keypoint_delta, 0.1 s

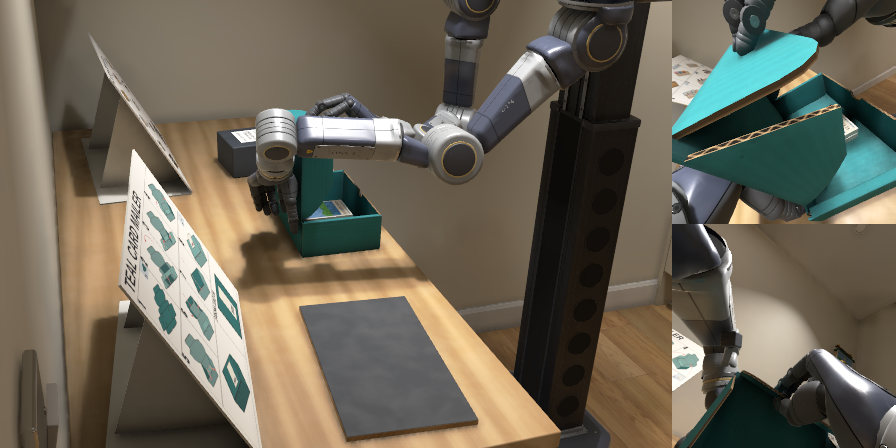R -30 488 1438, -92 25 -31, -23 -97 -9, 0, tips 15 38 124, 21 52 126, 4 52 126, -13 51 123, -28 49 109. L -74 645 1398, 16 98 6, 32 0 -95, 73, tips 15 -3 124, 21 -91 125, 4 -91 125, -12 -91 122, -27 -90 109. Base. Camera 1544, 1 43 90, 100 -3 0

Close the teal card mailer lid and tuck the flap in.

R491475498514535505508537503t500501500i500499499m500499499r500500499l500500500 L500500500498501504501501495t500500500i500501500m500500500r500500500l499497499 B500500500
